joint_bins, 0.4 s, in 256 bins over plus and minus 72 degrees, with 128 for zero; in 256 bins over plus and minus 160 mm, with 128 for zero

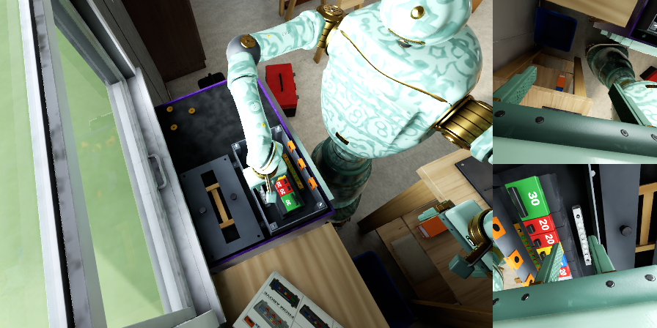R joints 111 10 -105 79 -102 97 -38, 502 -19 122, 0 1 -100, 96 -29 0, 40. L joints 148 70 -109 110 -123 150 -32, 347 368 303, -2 0 -100, -23 -97 0, 110. Torso joints 368. Base. Camera 676 194 907, -20 -35 -91, -77 63 -8

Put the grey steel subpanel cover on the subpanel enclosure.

119 125 121 94 130 126 98 93 128 128 128 128 128 128 128 255 128 128 128 128
